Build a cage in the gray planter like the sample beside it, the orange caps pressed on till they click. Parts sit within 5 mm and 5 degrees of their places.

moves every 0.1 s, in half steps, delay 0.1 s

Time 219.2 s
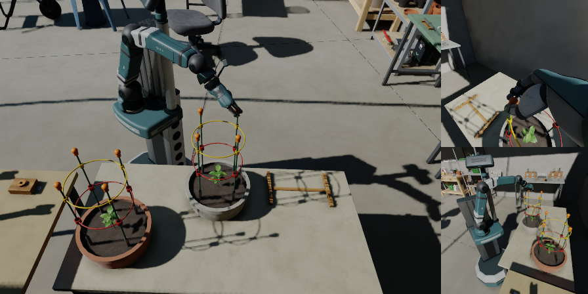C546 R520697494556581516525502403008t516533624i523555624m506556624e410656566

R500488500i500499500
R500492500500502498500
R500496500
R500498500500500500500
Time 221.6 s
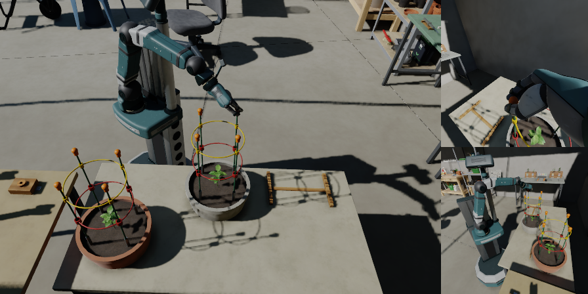C546 R520697496565575514521500402007t515533624i524554624m506556624e407655569

R502494502
R502494502t499510497i500498500
R500496500t498508498i500500501m500494498
hold
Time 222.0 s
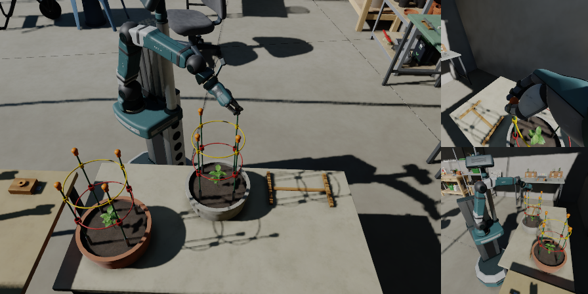C546 R521696496564575514521500402007t515533624i524554624m506556624e407655569

Ri499499500
Ri499498499
hold
hold
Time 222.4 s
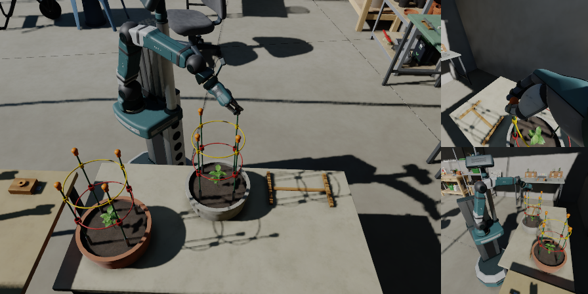C546 R521696496564575514521500402008t514533624i523554625m506557625e407655569

R502504498498498500500
R504508496494498500500
R504512496
R502510498496498500500
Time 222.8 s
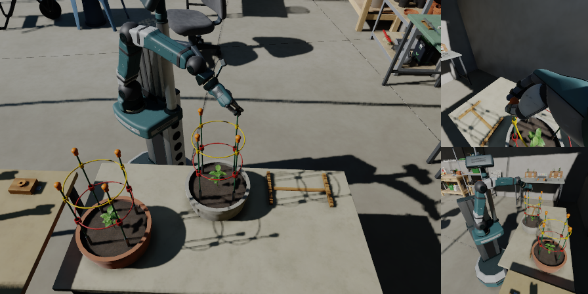C546 R521697495564576513522498403008t513533624i523554625m506557625e407655569

R500508498t501508497i500499499m500493496
hold
hold
hold
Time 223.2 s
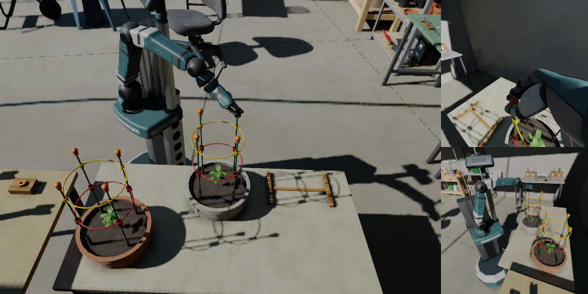C546 R521698495564576513523497403007t515533624i523554624m507556624e408655568

hold
R500504500t499510498
R500510500m499493497
R500512502
R498510502
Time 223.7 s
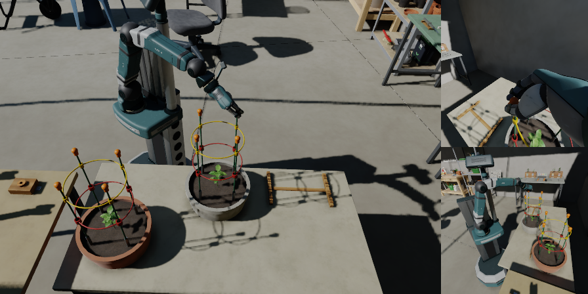C546 R521699495564576513523497403007t515533624i523554624m507556624e408655568

R498508500t500512496i499498499m499492496
R500508500t500513495i499496499m499491496
Rt499515495
Ri499495498
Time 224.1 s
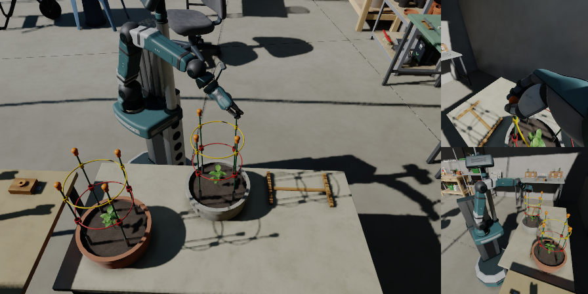C546 R521700495564576513523497403007t516533624i523555624m506556624e408655568

R500498500
R500492500
R500492500
R500492500t498511496i500499499
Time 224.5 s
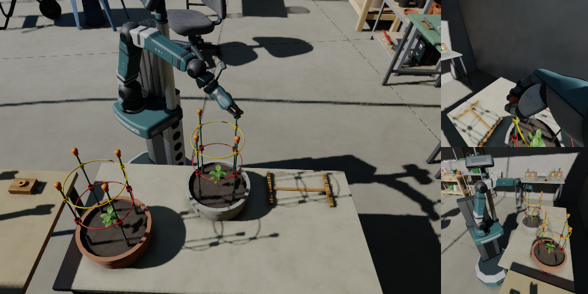C546 R521699495564576513523497403006t515534624i523553624m505556624e408655568

Rt498508498i500500501m501493497
hold
Rt498509497
hold
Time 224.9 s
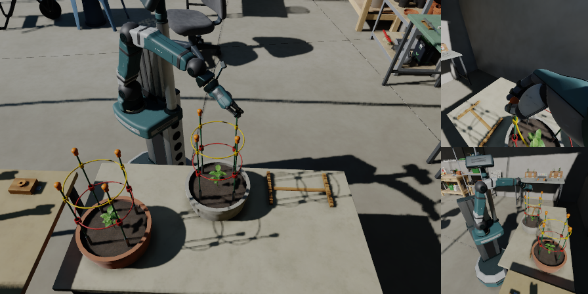C546 R521698495564576513523497403007t515533624i523554625m506557624e408655568

hold
R500504500t498508497i500500499
R500508500t499506498m499495497
Rt500502499i500501500m500498499
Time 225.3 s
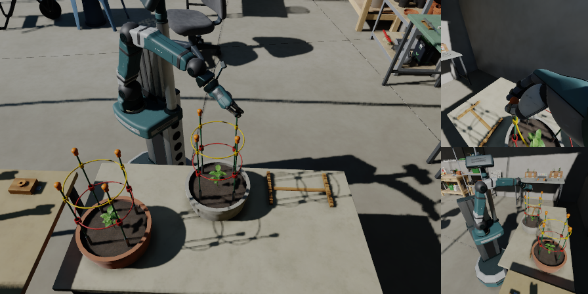C546 R521698495564576513523497403007t514533624i523554625m507557625e408655568

Rt500499500m500501500
Rt500497500i500503501m500503500
Rt500495500i500505500m500505500
Rt500490500i500515500m500512500
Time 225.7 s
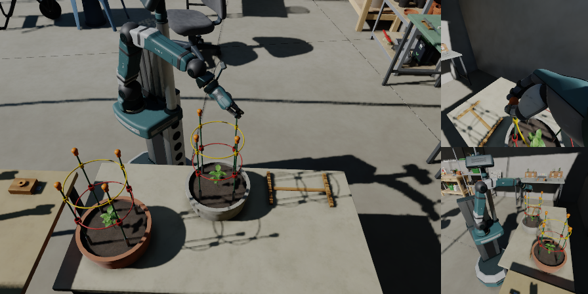C546 R521699495564576513523497403011t514531624i523555625m507558625e408655568

Rt501493500i500513500
Rt501497501m500507501
hold
hold
